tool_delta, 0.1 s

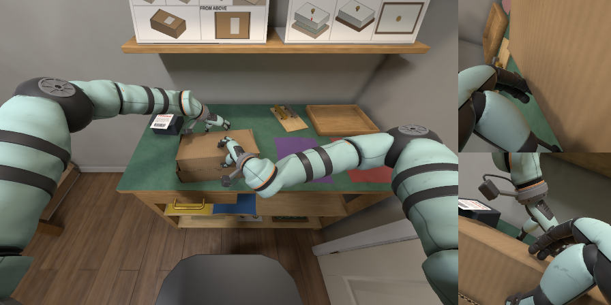R -25 413 314, -50 80 32, -9 -42 90, 53, tips 11 7 105, 18 71 105, 4 74 105. L -51 462 483, -2 95 33, -100 0 -8, 74, tips 13 4 104, 18 -83 105, 3 -82 105. Base. Head 0 43. Camera 537, 0 79 62, 100 0 0

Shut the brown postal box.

R499496500510500505501t500501500i500502500m499501500 L502500500500500501500t500500500i503500500m500500500 B500500500 E499500
